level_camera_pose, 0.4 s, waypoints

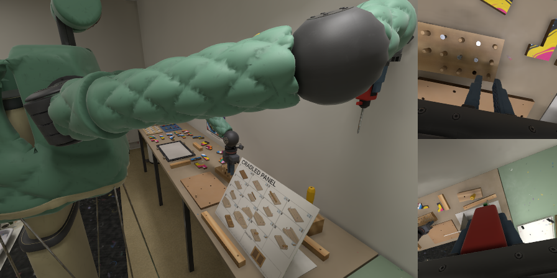R 476 106 674, 0 100 0, 34 0 -94, 42. L 108 642 1132, 0 100 0, 45 0 -90, 20. Base. Camera 1515, -1 36 93, 100 3 0
R619526419500600500534500406042 L527661533500600500545500410020 B500500500

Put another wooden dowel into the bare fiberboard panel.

R619526418500600500534500406032 L527667532500600500545500411020
